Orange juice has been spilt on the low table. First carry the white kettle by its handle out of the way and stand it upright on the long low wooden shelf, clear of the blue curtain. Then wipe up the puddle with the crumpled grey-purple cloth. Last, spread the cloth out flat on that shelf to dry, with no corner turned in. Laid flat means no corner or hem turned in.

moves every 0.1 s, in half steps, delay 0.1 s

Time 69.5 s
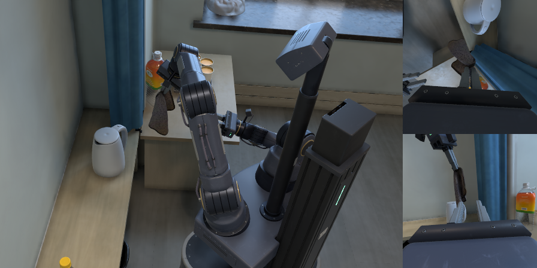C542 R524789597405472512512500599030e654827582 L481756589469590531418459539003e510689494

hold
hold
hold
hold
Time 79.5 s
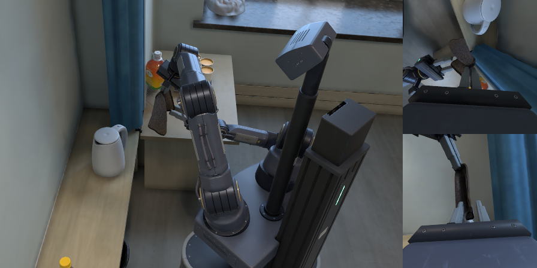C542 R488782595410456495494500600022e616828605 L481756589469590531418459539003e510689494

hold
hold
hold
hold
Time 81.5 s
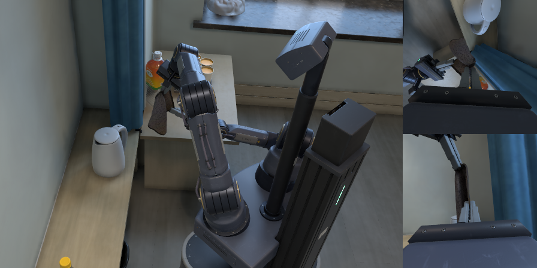C542 R488782595410456495494500600003e616828605 L481756589469590531418459539003e510689494

hold
hold
hold
hold
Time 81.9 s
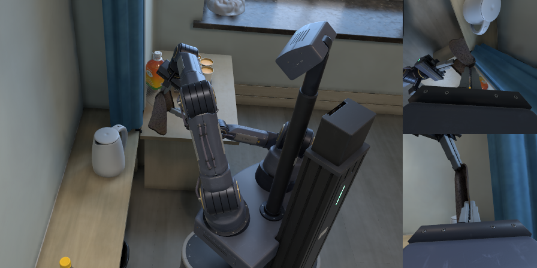C542 R488782595410456495494500600003e616828605 L481756589469590531418459539003e510689494

hold
hold
hold
hold
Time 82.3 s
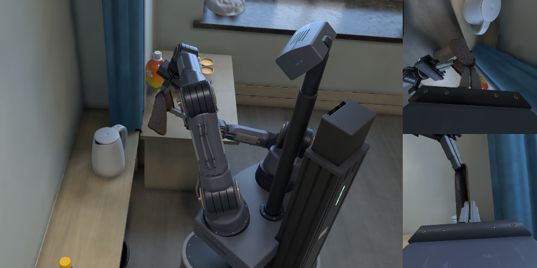C542 R488782595410456495494500600003e616828605 L481756589469590531418459539003e510689494

hold
hold
hold
hold
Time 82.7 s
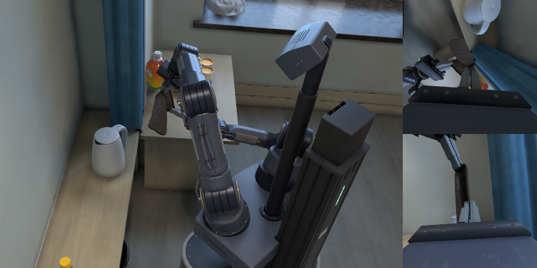C542 R488782595410456495494500600003e616828605 L481756589469590531418459539003e510689494

hold
hold
hold
hold
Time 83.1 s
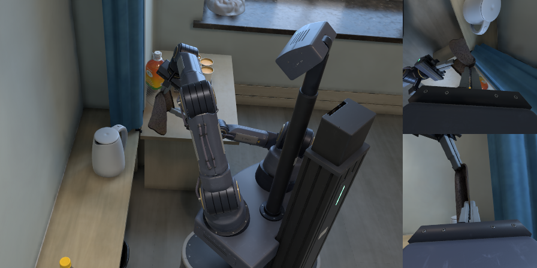C542 R488782595410456495494500600003e616828605 L481756589469590531418459539003e510689494

hold
hold
hold
hold
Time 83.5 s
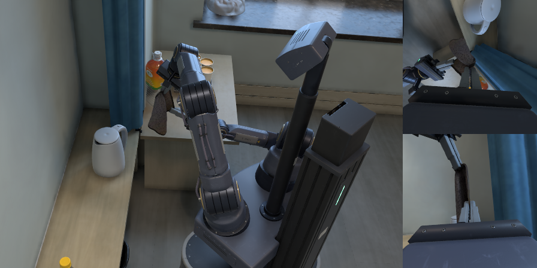C542 R488782595410456495494500600003e616828605 L481756589469590531418459539003e510689494

hold
hold
hold
hold
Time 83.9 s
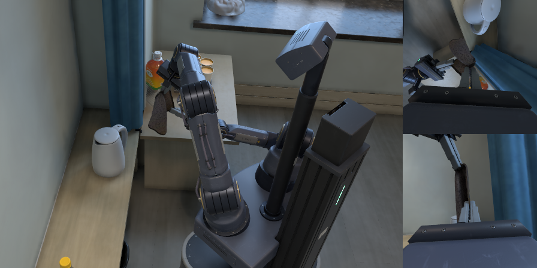C542 R488782595410456495494500600003e616828605 L481756589469590531418459539003e510689494

hold
hold
hold
hold
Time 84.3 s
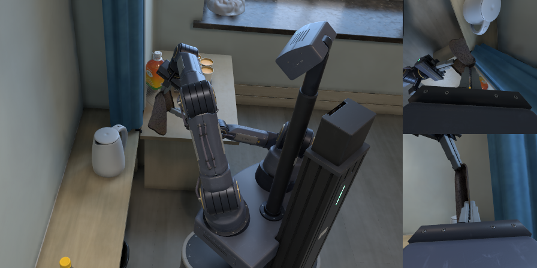C542 R488782595410456495494500600003e616828605 L481756589469590531418459539003e510689494

hold
hold
hold
hold
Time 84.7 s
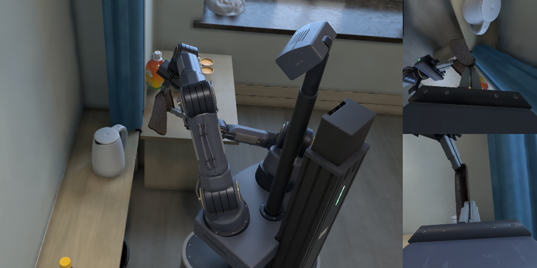C542 R488782595410456495494500600003e616828605 L481756589469590531418459539003e510689494

hold
hold
hold
R499498494502498495500 L498500496501502502500
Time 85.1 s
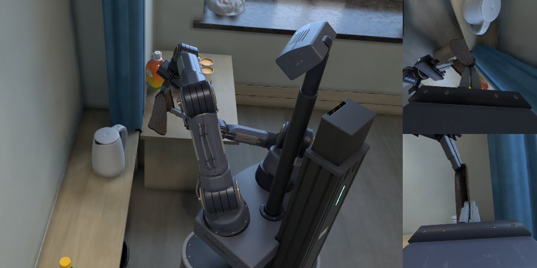C542 R488782595410456495494500600003e616828605 L481756589469590531418459539003e510689494

R499498489502494490500 L496504491499504503500
R500498482504492485500 L495506485497508504500
R501498479505490478500 L495510480495512504500
R502498472506486472500 L492512475495516507500
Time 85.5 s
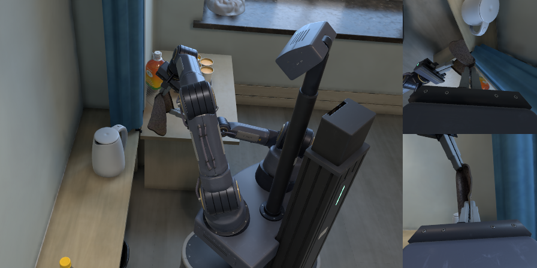C542 R488782593407464491490499600003e616826606 L481757587469590531420458543003e509689493

R501500466505484469500 L487516469493518508500
R500500460505484469500e490468529 L485518465491522509500
R500498455505486469500e484468530 L485522461489526510500
R501498453505492473500e478476524 L483524457489528510500
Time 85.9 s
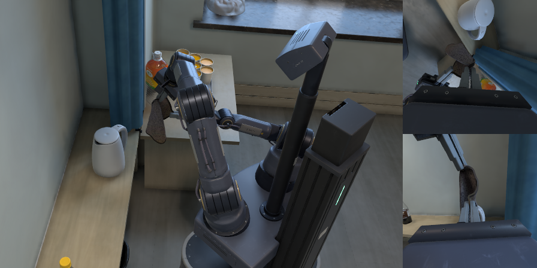C542 R488782586403485480480499598003e616822610 L478760581468590530430456556003e508688488

R500500446503496479500e472492511 L482524453488530512500
R500500442504498485500e465508497 L480526450486534513500
R502500441503502487500e461518488 L482528449486536513500
R502500441503504492500e457522485 L479530448486536513500
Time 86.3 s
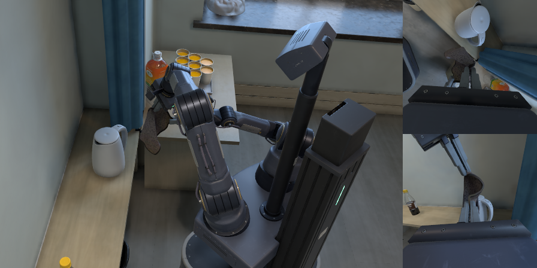C542 R488782575403499477477500597003e610820613 L474766571467590530448456573003e507688482

R500498442501506493500e454520485 L479530448486534513500
R499500443502506495500e451514486 L479530448486534513500
R498500441502506495500e448506490 L477528449486534513500
R494502443502506495500e445498496 L475530450485536514500
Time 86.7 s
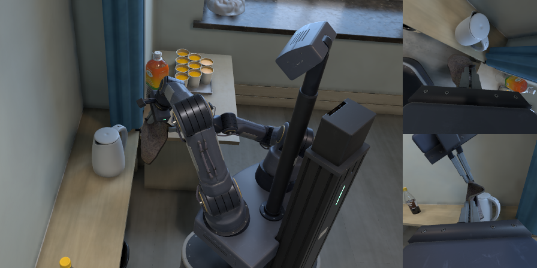C542 R488782564402504481481500598003e601824610 L470772561466589530472460587003e507688475

R491502444501504493500e438488501 L472528452485536514500
R486506444501504493500e432482502 L466530450485536514500
R480508445501506493500e427478500 L462530450485534514500
R469510446501506493500e420466501 L454530451485534514500
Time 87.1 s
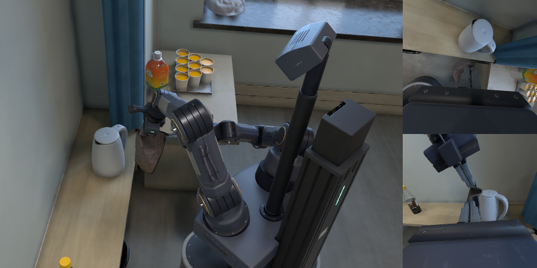C542 R486783552402509485485500599003e589822609 L463779551465589529498469595003e506688470

R462512450501504493500e419454504 L448530454485534514500
R450516453503504492500e416444506 L440530456485534514500
R439520454502504490500e413434500 L430530458483534515500
R427524456502504490500e411416499 L420530459482532513500
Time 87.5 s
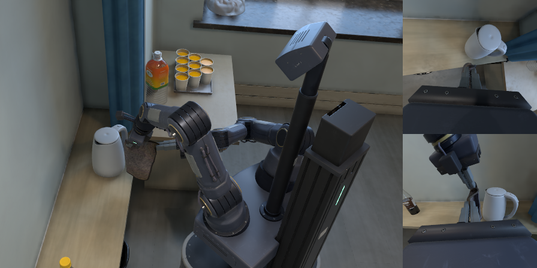C542 R476787542402515488488500599003e572814610 L452785542463589528524480595003e505689468

R421528461502502490500e418410496 L416532461482530513500
R423526466502502490500e425410492 L421528466484528512500
R434522475500502491500e440424487 L433522473486524512500
R450516480499500494500e456446484 L450514480489518510500
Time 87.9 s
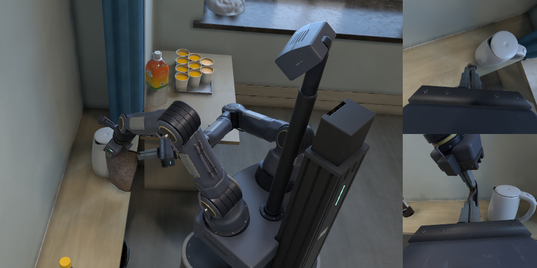C542 R461792535403521491490500600002e555796608 L435792534461589525544494590003e498692471

R464512486500500496500e471464487 L464508486492514506500
R483504493e486480494 L480504492495508504500
R496500497e495492498
hold
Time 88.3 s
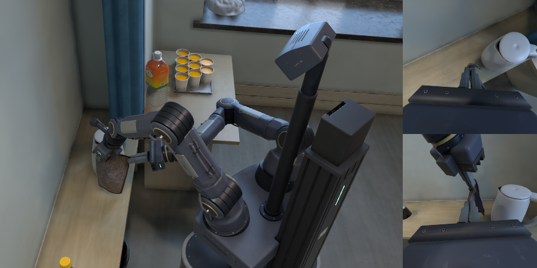C542 R454794532403524491490500600002e548788606 L428794532460588524551500586003e494693472

hold
hold
hold
L504498503
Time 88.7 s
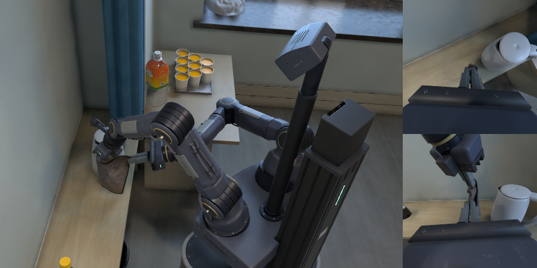C542 R454794532403524491490500600002e548788606 L428794532459588524551500586003e494694472

R503498501
hold
hold
hold
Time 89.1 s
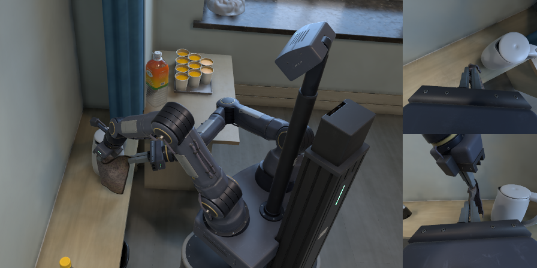C542 R454794532403524491490500600002e548788606 L429794532459588524551500586003e494694472

hold
hold
hold
hold
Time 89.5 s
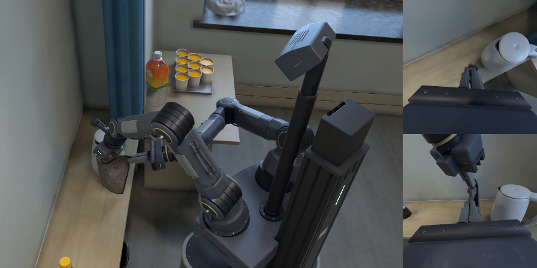C542 R454794532403524491490500600002e548788606 L429794532459588524551500586003e494694472

hold
hold
hold
hold
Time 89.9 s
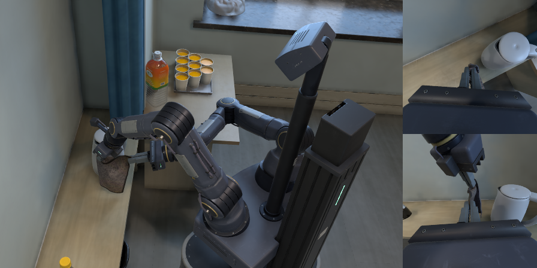C542 R454794532403524491490500600002e548788606 L429794532459588524551500586003e494694472

hold
hold
hold
hold
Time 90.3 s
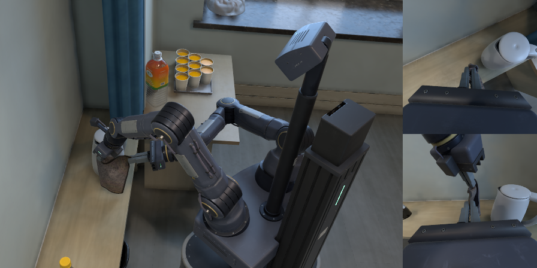C542 R454794532403524491490500600002e548788606 L429794532459588524551500586003e494694472

hold
hold
hold
hold
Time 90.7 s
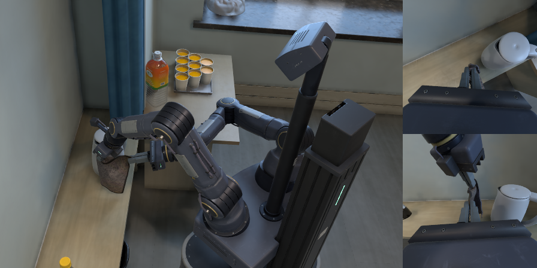C542 R454794532403524491490500600002e548788606 L429794532459588524551500586003e494694472

hold
hold
hold
hold
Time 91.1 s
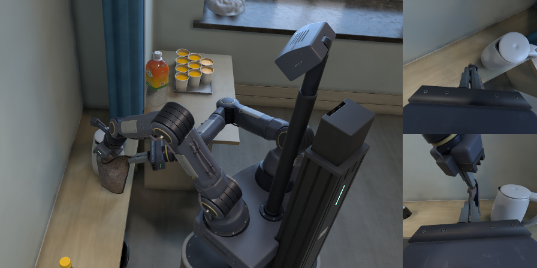C542 R454794532403524491490500600002e548788606 L429794532459588524551500586003e494694472

hold
hold
hold
hold
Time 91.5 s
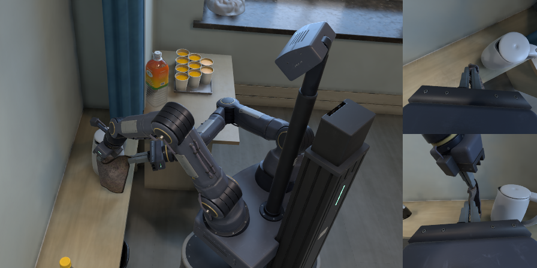C542 R454794532403524491490500600002e548788606 L429794532459588524551500586003e494694472

hold
hold
hold
hold
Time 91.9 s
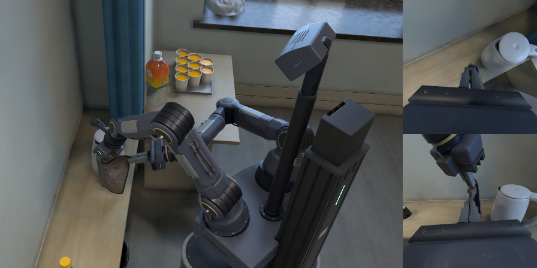C542 R454794532403524491490500600002e548788606 L429794532459588524551500586003e494694472

hold
hold
hold
hold
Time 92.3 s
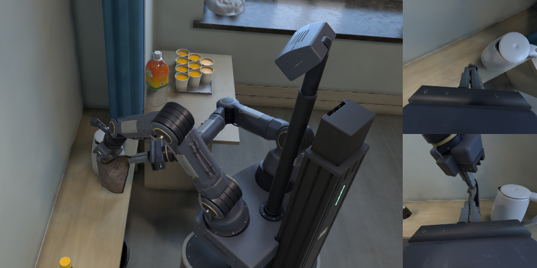C542 R454794532403524491490500600002e548788606 L429794532459588524551500586003e494694472

hold
hold
hold
hold
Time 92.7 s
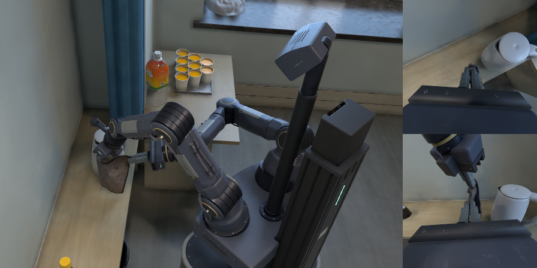C542 R454794532403524491490500600002e548788606 L429794532459588524551500586003e494694472

hold
hold
hold
hold
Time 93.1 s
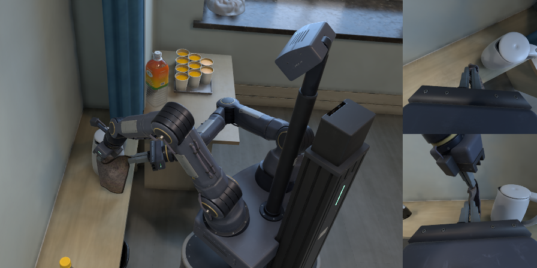C542 R454794532403524491490500600002e548788606 L429794532459588524551500586003e494694472

hold
hold
hold
hold
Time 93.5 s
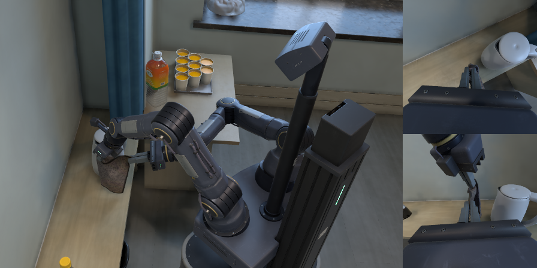C542 R454794532403524491490500600002e548788606 L429794532459588524551500586003e494694472

hold
hold
hold
hold
